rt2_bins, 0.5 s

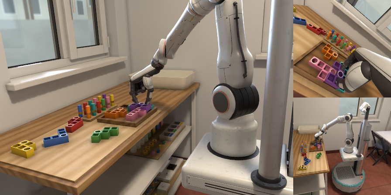R 528 -209 67, 0 2 -100, 100 2 0, 17, tips 22 40 176, 21 93 178, 9 64 89, -15 61 80, -31 60 72. Base. Camera -63 840 426, 46 -85 -27, -89 -46 -5

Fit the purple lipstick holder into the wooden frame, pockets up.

0 128 128 121 128 128 128 251 128 128 128 128 128 128 128 128 128 128 128 128 128 128 128 128 128 128
